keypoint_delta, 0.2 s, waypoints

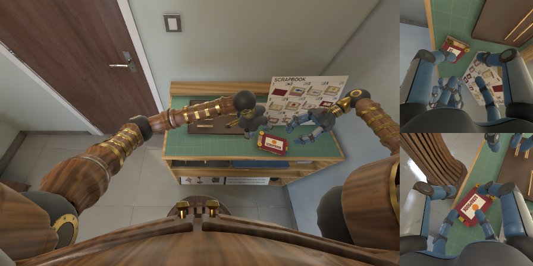R 475 690 383, -71 65 -28, 17 54 83, 70, tips 0 -45 179, 45 0 179, 0 45 179, -45 0 179. L 281 664 423, 45 87 21, -79 28 54, 70, tips 0 45 179, 45 0 179, 0 -45 179, -45 0 179. Base. Camera 848, 0 87 50, 100 0 0

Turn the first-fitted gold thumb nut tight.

done
